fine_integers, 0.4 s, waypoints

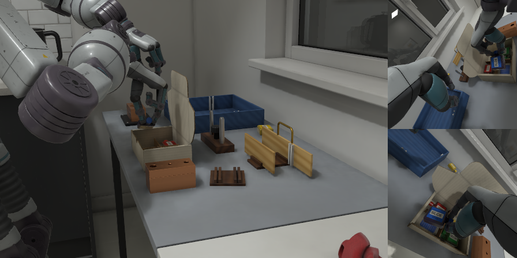R 463 -13 122, -6 -17 -98, 98 17 -9, 3, tips 28 41 153, 29 73 155, 9 56 79. L 481 218 214, 22 6 -97, -80 58 -14, 8, tips 22 -38 153, 24 -78 155, 9 -54 93. Base. Camera 460 -1279 440, 10 96 -27, 99 -11 -3
46274,-1254,12225,19713,23560,-2601,263,2759,4131,15315,2904,7288,15496,908,5579,7852,48056,21758,21407,-13370,25917,-665,824,2159,-3773,15279,2366,-7850,15456,885,-5425,9290,0,0,0

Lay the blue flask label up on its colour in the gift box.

46218,-1751,8225,20153,23575,-2102,0,3217,6879,14290,2892,4590,14301,906,5581,7837,47958,21751,21368,-13369,25915,-655,847,2167,-3810,15283,2363,-7849,15454,884,-5428,9304,22,8,2
